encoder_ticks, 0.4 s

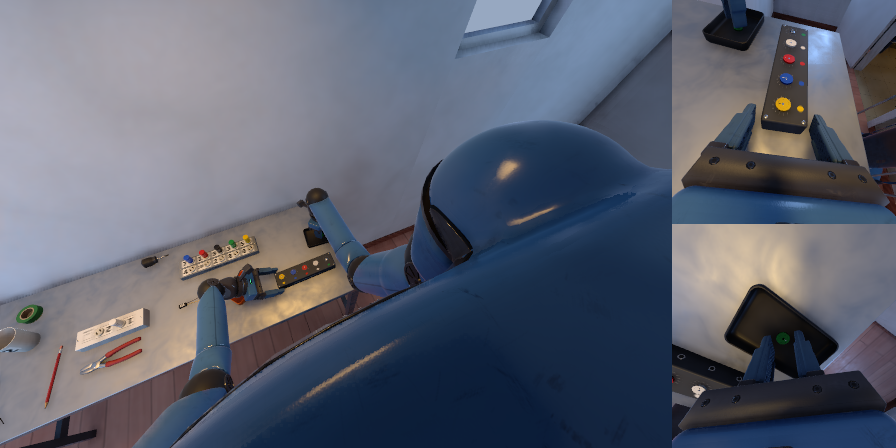R joints 12 14 75 0 -89 142, 513 -307 831, 0 0 -100, 45 -89 0, 30. L joints -12 16 54 56 -81 72, 446 -52 830, -21 -79 -57, -97 26 -1, 76. Torso joints 776. Base. Camera 85 -43 1687, 41 -33 -85, -63 -78 0
2182,2211,2897,2046,1036,3659,30,1906,2232,2661,2685,1130,2864,76,776,0,0,2048

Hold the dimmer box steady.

2182,2215,2857,2046,1072,3659,30,1881,2234,2652,2694,1155,2872,76,776,0,0,2048
